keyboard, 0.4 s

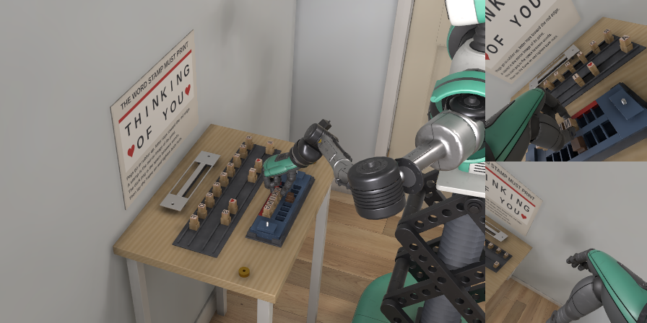R 243 661 1635, 0 100 0, -93 0 38, 96, tips 15 -12 123, 21 106 124, 4 106 125, -13 107 122, -28 104 102. L 91 1052 1272, 0 100 -2, 93 0 -38, 4, tips 15 -34 124, 16 -60 125, 7 -45 64, -10 -43 56, -22 -42 51. Base. Camera 1939, 0 60 80, 100 0 0

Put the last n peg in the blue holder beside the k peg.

L> z5 thumb -1 9 2 index -1 -9 2 ring 0 2 1
